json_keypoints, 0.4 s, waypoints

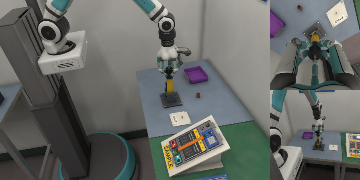R 573 -125 186, 0 0 -100, -100 1 0, 36, tips 0 -26 146, 25 -8 146, 15 21 146, -15 21 146, -25 -8 146. Camera 382 -1022 776, 0 80 -60, 98 -11 -14
{"arm": {"points": [572.1, -125.0, 306.0, 600.5, -125.5, 186.1, 544.7, -124.8, 185.9], "thumb": [0.0, -26.2, 145.7], "index": [24.6, -8.0, 146.5], "middle": [15.1, 20.6, 146.3], "ring": [-15.0, 21.2, 146.4], "little": [-25.1, -8.2, 146.0]}}

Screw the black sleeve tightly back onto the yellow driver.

{"arm": {"points": [572.0, -125.2, 306.1, 601.8, -114.3, 186.2, 542.9, -136.1, 186.1], "thumb": [0.0, -28.9, 145.7], "index": [28.3, -9.5, 146.5], "middle": [17.0, 23.4, 146.3], "ring": [-17.3, 23.6, 146.3], "little": [-28.1, -9.5, 146.0]}}
